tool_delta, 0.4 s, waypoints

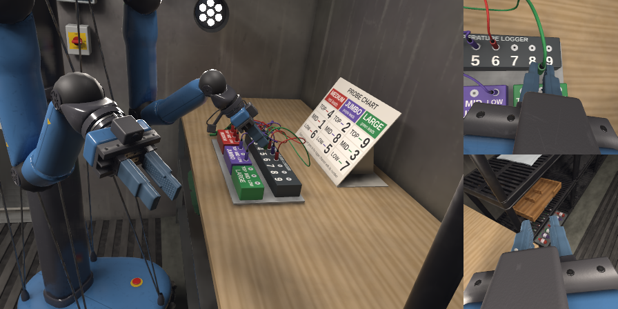R -71 273 413, 70 37 -61, -65 0 -76, 27. L 132 418 949, 71 70 -2, 2 -4 -100, 10. Base. Camera 581, 4 44 89, 100 -10 0

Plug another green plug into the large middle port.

R500499500 L456519511498506508490 B500499500
